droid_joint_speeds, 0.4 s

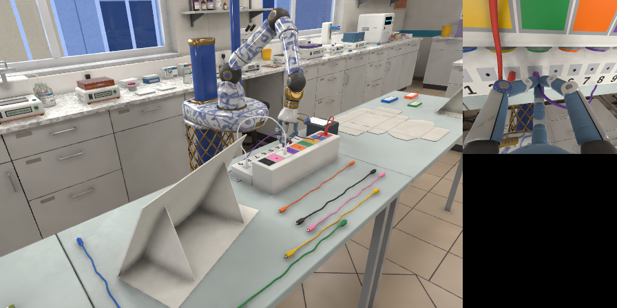R joints -33 41 -43 115 26 40 94, 454 -54 87, -8 -17 -98, -46 -87 19, 3, tips 0 -11 144, 8 2 146, -8 3 147. Torso joints 582. Base. Camera 1217 -991 593, -69 58 -42, 66 75 -4

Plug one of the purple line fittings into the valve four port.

[0.02, 0.06, 0.05, -0.01, 0.04, -0.04, 0.00, 0.92, 0.000, 0.041, -0.023, -0.056, -0.030, -0.044, 0.057, -0.029, -0.045, 0.000, 0.000, 0.000, 0.000]
